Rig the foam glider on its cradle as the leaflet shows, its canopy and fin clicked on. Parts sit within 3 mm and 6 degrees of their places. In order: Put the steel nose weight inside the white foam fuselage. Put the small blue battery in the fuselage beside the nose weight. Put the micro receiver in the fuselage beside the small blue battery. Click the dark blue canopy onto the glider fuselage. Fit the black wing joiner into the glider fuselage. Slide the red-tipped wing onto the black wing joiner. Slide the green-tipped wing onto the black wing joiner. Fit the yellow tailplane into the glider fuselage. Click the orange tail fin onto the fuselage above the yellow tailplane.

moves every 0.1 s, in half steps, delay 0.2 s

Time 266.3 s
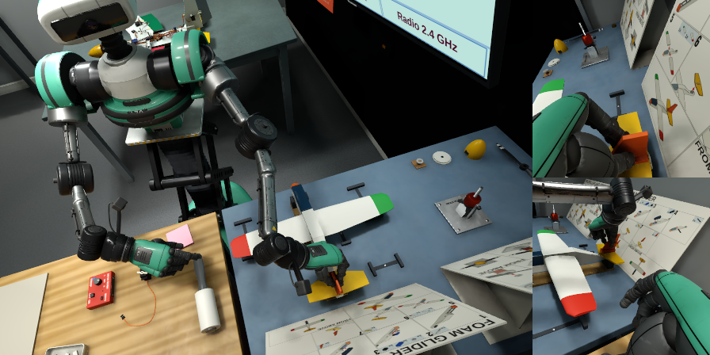C553 R422677328544584533582477448040t515510624i515584625m506544574r490541565l479539559e329662386 L518690309518594471411504455001t515463625i524449626m506445625r490457556l478458551e474646396

hold
L500502500
L498502498
L498504498
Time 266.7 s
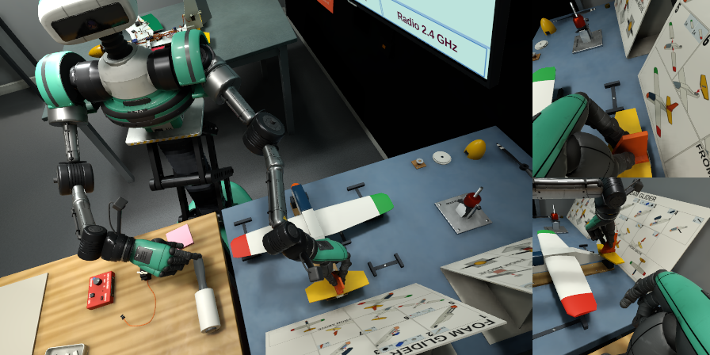C553 R422677328544584533582477448040t515510624i515584625m506544574r490541565l479539559e329662386 L518690310512593465411494455001t515463625i524449626m506445625r490457556l478458551e477648400

hold
hold
L500510500t503484495i500503499m500505498r500500501
L500518500t504475489i498508496m499509495r500501502l500501501
L500524500t506465482i496513494m499514492r500501501
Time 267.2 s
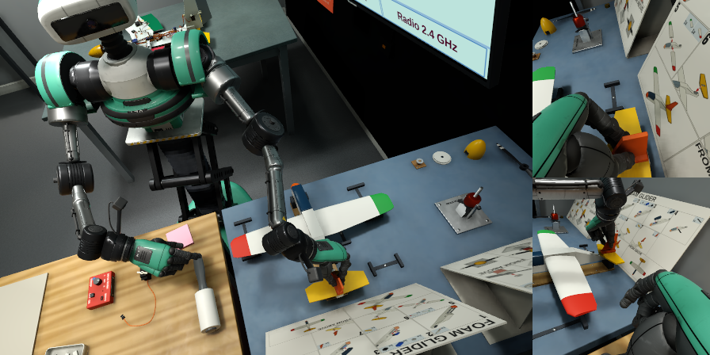C553 R422677328544584533582477448040t515510624i515584625m506544574r490541565l479539559e329662386 L518691310512593465411495455001t515463625i524449626m506445625r490457556l478458551e477648399

L502530500t505465482i496513494
L502530500r500499499l500499499
L500528500502500502500t505467484i496516492m499514493
L502528500
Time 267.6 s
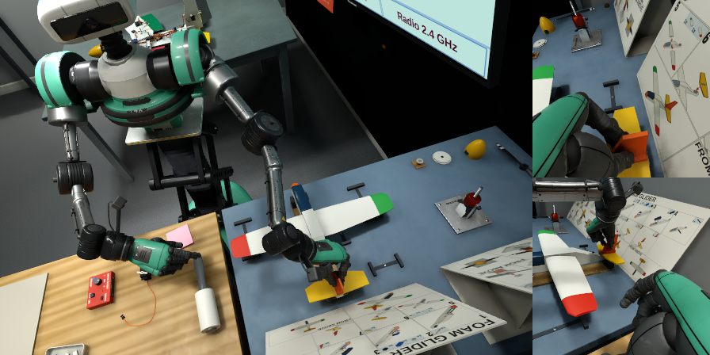C553 R422677329544584533582477448040t515510624i515584625m506544574r490541565l479539559e329662386 L518692310513592464411495455000t515461624i524449626m506445624r490458557l478459552e476649399

hold
hold
hold
L502532500t505465482i495518491m499516492
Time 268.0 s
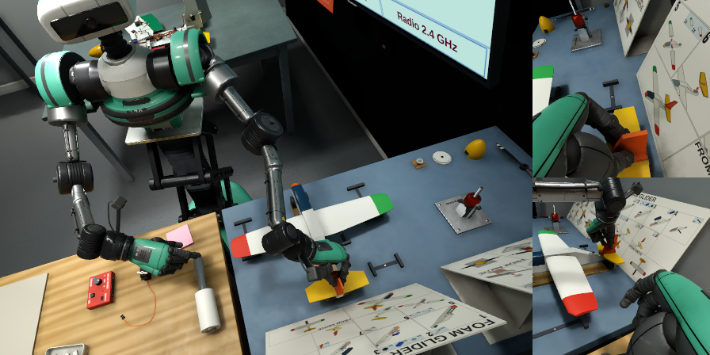C553 R422677329544584533582477448040t515510624i515584625m506544574r490541565l479539559e329662386 L518692310513592463411494455000t515461624i523449626m506445624r490457556l478458551e476649400

L502538500t505464481
L502544500
L502548500
hold
hold
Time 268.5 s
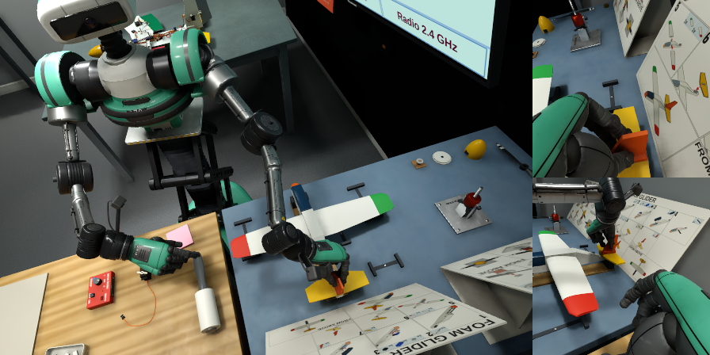C553 R421677329544584533582477448040t515510624i515584625m506544574r490541565l479539559e329662386 L518692310513592463411494455000t515462624i526450625m503446624r490457556l478458551e476649400

hold
L500530500t504470486i494513494m503513494
L500512500t503474489i495511495m503510495
L502498498t502478491i495510496m502509496
L502486498t502481492i496509496m499508496
